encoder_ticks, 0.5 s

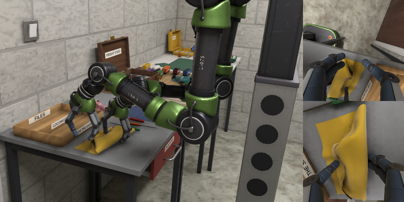R joints -44 -2 100 -40 -68 -123, 447 20 825, 15 -2 -99, -98 14 -15, 68, tips 0 -43 146, 12 42 147, -12 42 147. L joints -6 -7 119 -11 -73 -165, 472 203 897, 0 0 -100, 98 18 0, 40, tips 0 29 146, 12 -28 147, -12 -28 147. Torso joints 663. Base. Camera -102 1063 1381, 34 -88 -33, -93 -37 5
1547,2021,3182,1596,1276,654,68,0,-43,146,12,42,147,-12,42,147,1985,1965,3404,1926,1218,173,40,0,29,146,12,-28,147,-12,-28,147,663,0,0,2048

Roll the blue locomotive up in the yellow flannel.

1539,2016,3183,1587,1280,659,51,0,-36,145,12,36,147,-12,36,147,1984,1965,3404,1925,1218,173,40,0,29,146,12,-28,147,-12,-28,147,663,0,0,2048
